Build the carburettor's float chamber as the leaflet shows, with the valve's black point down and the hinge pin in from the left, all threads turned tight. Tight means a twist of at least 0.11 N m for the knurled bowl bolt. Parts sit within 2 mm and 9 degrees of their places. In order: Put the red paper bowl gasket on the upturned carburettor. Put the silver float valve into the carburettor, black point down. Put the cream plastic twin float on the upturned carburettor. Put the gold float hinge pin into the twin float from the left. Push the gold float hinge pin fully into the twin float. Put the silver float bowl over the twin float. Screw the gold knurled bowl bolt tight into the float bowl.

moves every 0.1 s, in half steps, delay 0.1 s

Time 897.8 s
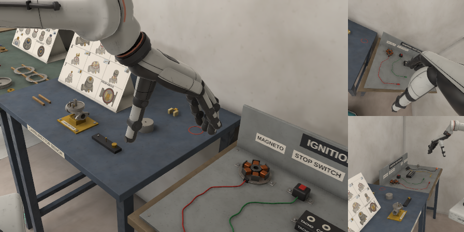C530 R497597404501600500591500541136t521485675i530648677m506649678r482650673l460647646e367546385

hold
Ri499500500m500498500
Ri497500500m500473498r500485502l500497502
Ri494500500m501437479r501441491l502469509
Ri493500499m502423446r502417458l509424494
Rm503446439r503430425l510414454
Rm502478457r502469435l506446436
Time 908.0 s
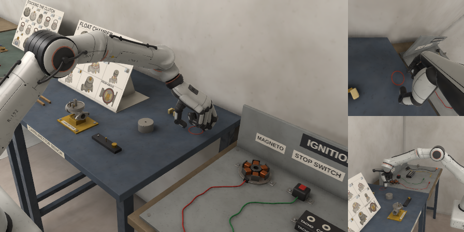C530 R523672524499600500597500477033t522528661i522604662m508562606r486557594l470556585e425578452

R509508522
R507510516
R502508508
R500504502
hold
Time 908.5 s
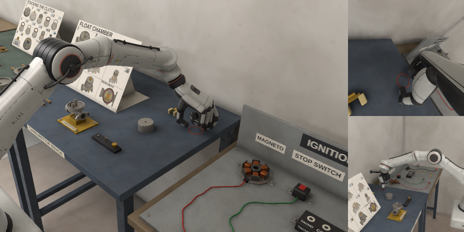C530 R525674529499600500597501477033t522528661i522604662m508562606r486557594l470556585e427584455

hold
hold
R500504498
R500508498
R500510498
R500508498
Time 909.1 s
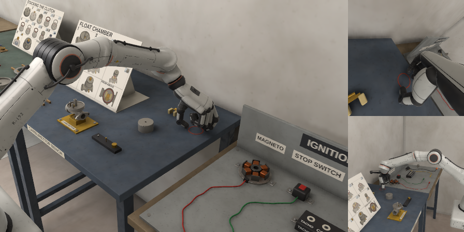C530 R525675529500600500597500477033t522528661i522604662m508562606r486557594l470556585e427584456

R498508498
R498510498t501503495i501498495
R498512498t501502499i500499500
R498512496t501503499i500497500m500500497r500500497l501500497
Rt501502500i500498501m500499495r500500496l501500496
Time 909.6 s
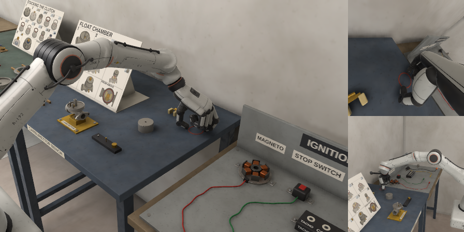C530 R525677529500600500597500477030t522530658i523602659m508562606r486557594l470556585e427584456

R498510496r500500496
Rm501500496r500500496l500501497
Rt500501499i500499500m501501497r500501497l500501497
R496502498m500501497r500501497
R496498498i500499500r499501498
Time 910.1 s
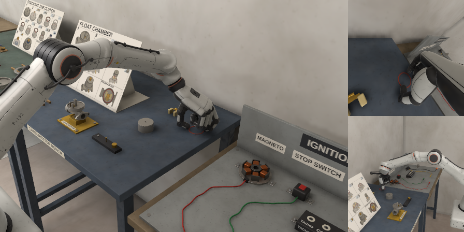C530 R525677529500600500597500477028t523532658i523601659m509562599r486557588l470557580e427584456

R496490498i500499499
R498482498500500500500m500500499
R500476498r500501499
R500478498
R500482498t500502499
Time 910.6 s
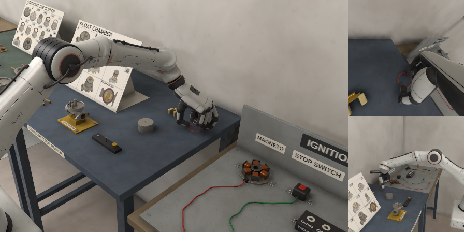C530 R525674529500600500597500477029t522531657i523601658m509562597r486558586l470557579e427583455

R500486498
hold
hold
hold
R494494498t501501499
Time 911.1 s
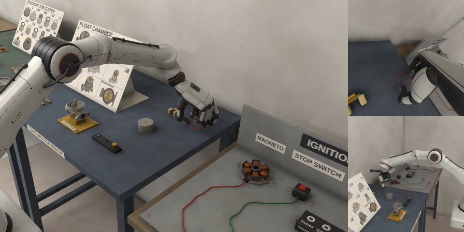C530 R525672529500600500597500477028t522532657i523601658m509562597r486558586l470557578e426583455

R484488499
R466482502498498502500
R444478507496496504500
R420472508494494504500
R400468509494494504500
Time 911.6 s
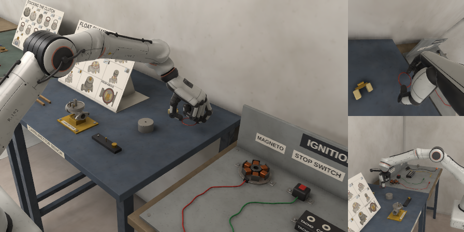C530 R516668530498600498598501479029t523532656i523601658m509562597r486558586l470557578e423579454

R388466510494492504500
R382468508494490504500
R378468506496488504500
R380468506496486504500
R380468506498486504500
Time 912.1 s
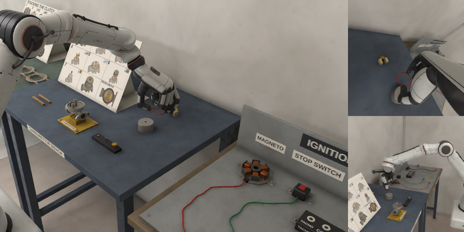C530 R484660533497600495599502488029t523532656i523601658m509562597r486558586l470557578e407566449

R380470506498486502500
R380468504500484502500
R380468502502482502500
R380468500502482502500
R380468502504482502500t499502500i500498499
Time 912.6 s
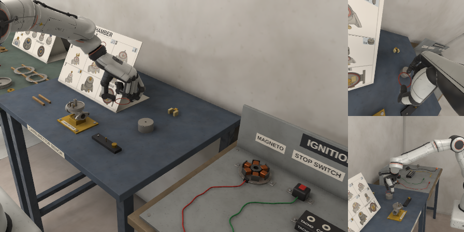C530 R455652535498600495600502502029t523532656i523601658m509562597r486558586l470557578e392555439

R378468502506478502500
R382472498506476502500
R392482497506478502500
R408492497504480502500
R430500498502482502500t501502499
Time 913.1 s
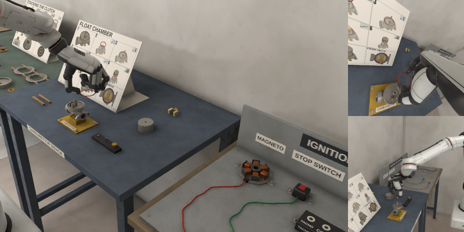C530 R421646536501600500597499523029t522531657i523601658m509562597r486558586l470557578e382549426

R452506496502486502500
R476512497
R492510498
R498506498
R500502498
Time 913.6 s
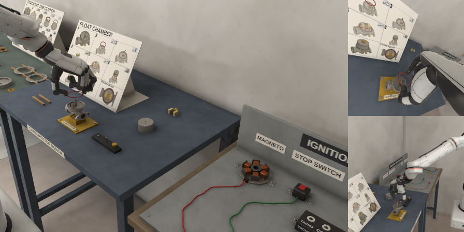C530 R412648536500600501595499531029t523531656i523601658m509562597r486558586l470557578e380548423

hold
R502498498
hold
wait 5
R500504498
R500510496502498498500
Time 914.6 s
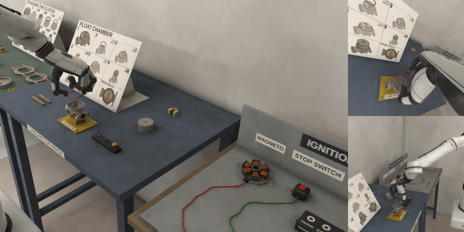C530 R412648536500600501595500531029t523531656i523601658m509562597r486558586l470557578e380548423

R500518496
R500524496
R500530496502502500500
R500528496
R500522496
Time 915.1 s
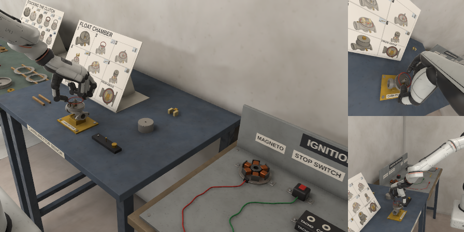C530 R412654536501600502595498531029t523531656i523601658m509562597r486558586l470557578e380549425

R502516496
R502510496
R500504498
R500500498
hold
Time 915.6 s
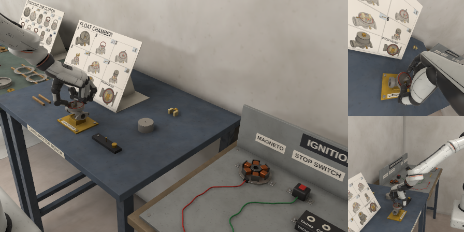C530 R412658535501600503595498531029t523531656i523601658m509562597r486558586l470557578e380549426

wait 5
R502498496t500501500i500499500
Rt500499500i500499500
R502496498500500498500t500499501i500501502
R500494498i500501501
R500492498t499498505i499503505m500500502r500500502l500500501
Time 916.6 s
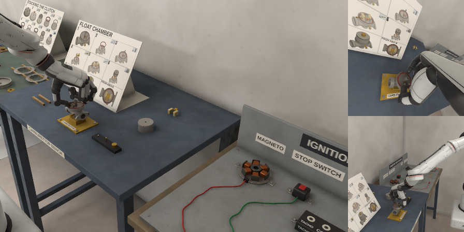C530 R412658535502600503595497531030t523530657i523602659m509562597r486558586l470557578e380549426

R502490498t498497506i499504506m500500505r500500503l500500502
R502490498t496498505i499503505m500500506l500500502
R500492498t502497503m500500505r500500503l500500502
R500494498t500499501r500500503l500500502
R500496498m500500502r500500503l501500502
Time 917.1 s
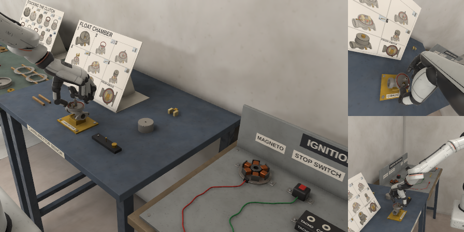C530 R412656535502600503595497531035t522527664i522606665m509562603r486558590l469557581e380549425

Rt499500500l501500502
Rm500500501r500499502l501499502
Rm500500501
R500494498
R500488498r500500501
R502476498
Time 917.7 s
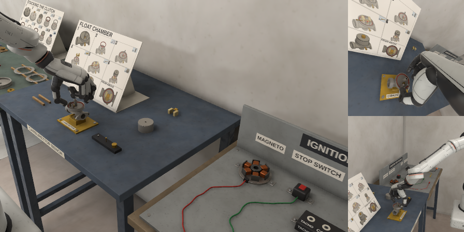C530 R412655535502600503595497531035t522527664i522606665m509562605r486557593l470556584e380549425

R506468496t501502495i501498495
R522460491502506502500t502508491i502492491
R537460484504514502500t502512492i502489492
R557474469504520500500t502510496i502489497
R568496455502524500500t501506499i501490500
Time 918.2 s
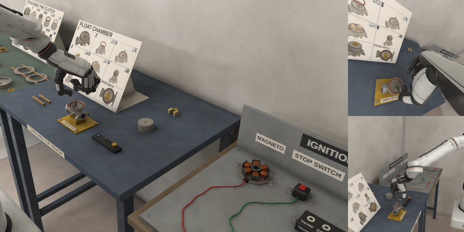C530 R417646533501600505597498524021t524537655i524596657m509562605r486557594l470556584e380548421

R571528438496526500500i501488500
R564554427490526501500t500502500i500494500
R550574421484522501500t500506500i501494500
R536578426484518501500t500510500
R523570441486512501500t500500499i501496499m500500499r500500499
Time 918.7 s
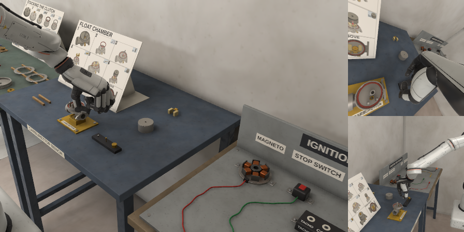C530 R434659515500600497600500503007t524544655i525584657m509562605r486557594l470556584e383547420

R512556457490508501500t500499499i500499499m500500501r500499500
R505538476494504498500t500503500
R501522488496502498500t500505500m500500501
R500510496t500501500i500499500
Rt500501499i500498499m500500497r500501498l500500498
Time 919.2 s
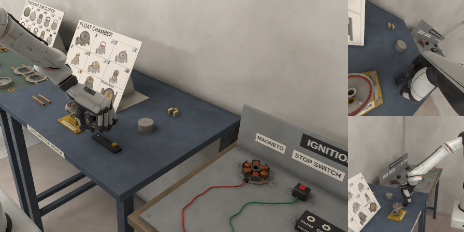C530 R436670507499600491600500497001t524549655i526583656m509562606r486557594l470556584e385549424

Rt500502500i499500500m500501500r500501500l500500501
Ri500499499m500500499r500500499l501500500
Rt500502500i500499500m500500497r500500497l501500498
Ri500500501m500500501r500500501l501500500
Ri500501501l500500501
hold
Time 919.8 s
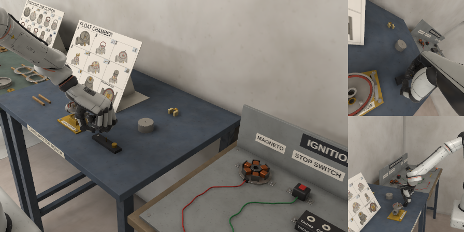C530 R436670507499600491600500497000t524551654i526581656m509562603r486557591l470556583e385549425

hold
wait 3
R502500498
R502502498
R502506498
R502508498
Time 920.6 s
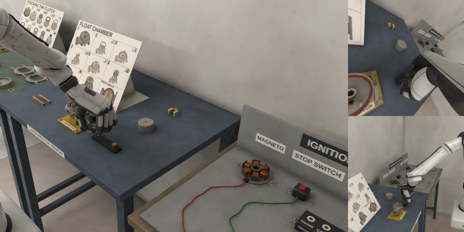C530 R436671507499600491600500497000t524551654i526583657m509562605r486557594l470556584e385549425

R502510498
R502510500
R500510498
R500508498
R500506498
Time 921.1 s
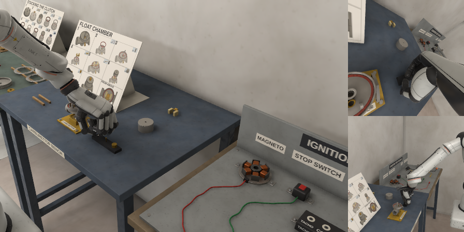C530 R436674507499600491600500497000t524551654i526583657m509562605r486557594l470556584e386550427

R500506498
R500504498
R500504498
hold
R500498498
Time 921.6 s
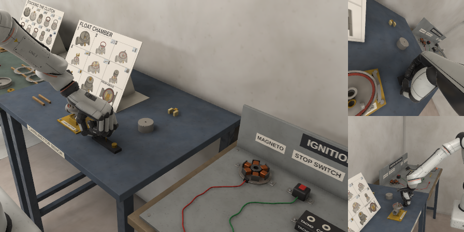C530 R436675508500600491600500497000t524551654i526582657m509562605r486557594l470556584e386550428

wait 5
R500496498502500500500i499500500
R500494498t500502501i500497500
Rt500504501i500495500
Rt500504500i501495500
Rt500505500i501495500
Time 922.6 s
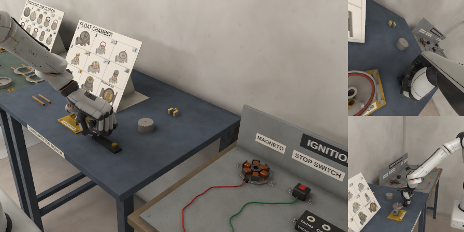C530 R436675508500600491600500497000t524554655i526579657m509562605r486557594l470556584e386550427

Rt500504500i501495500
Rt500504500
R502498496t500501499i500498499m500500499r500500499
R502496496t500503497i500496497m500500496r500500496l500500497
R500492498m500499495l501500496
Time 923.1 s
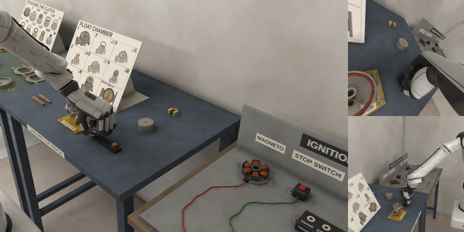C530 R436675507500600491600500497000t524557655i527576657m509562605r486557593l470556584e386550427

R500486498t501504498i501495498m500500495r500500496l501501496
R500484498i501496498m500500495r500500496l501501496
R500484498m500500496r500500496
R500486498m500500496r499501496l500501497
R500490498m500500496r499501496l500501497
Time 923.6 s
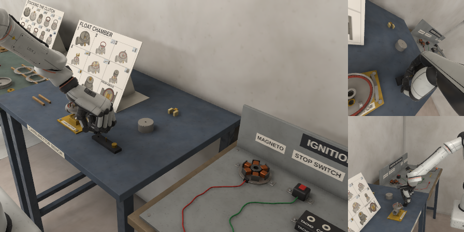C530 R436671508500600492600500497000t524557655i527575657m509562597r486557587l470557578e385549425

R502494498
Rm500501497r500501497l500501497
hold
R500498498
Rr500502499
R500496498
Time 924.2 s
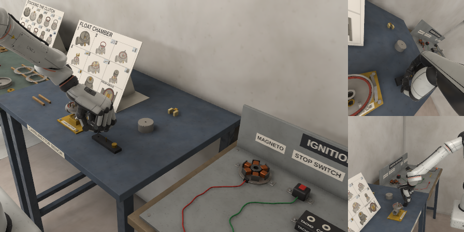C530 R436670507500600491600500497000t524557655i527575657m510563592r486559582l469559574e385549425

R498492500
R496484504500504498500
R489470513498512496500
R479456523496522496500
R462440536494534494500
